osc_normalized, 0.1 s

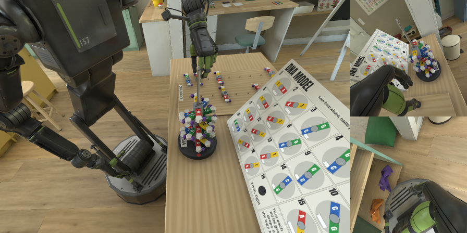R 120 -144 545, 10 87 -48, 43 -47 -77, 96, tips 15 -12 123, 21 106 124, 4 106 125, -13 107 122, -28 104 102. L 399 141 999, -5 -8 -100, -79 61 -1, 29, tips 15 -24 124, 23 -68 125, 6 -69 126, -10 -40 66, -21 -39 60. Base. Camera 620 -331 1307, -41 57 -71, 85 52 -8

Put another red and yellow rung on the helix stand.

[0.000, 0.000, 0.000, 0.000, 0.000, 0.000, -1.00, 0.000, 0.000, 0.000, 0.000, 0.000, 0.000, 0.000, 0.000, 0.000, 0.000, 0.000, 0.000, 0.000, 0.000, 0.000, -0.023, 0.048, -0.031, 0.004, -0.002, -0.113, 0.39, 0.000, 0.000, 0.000, 0.000, 0.000, 0.000, 0.000, 0.000, 0.000, 0.000, 0.000, 0.000, 0.000, 0.000, 0.000, 0.000, 0.000, 0.000]
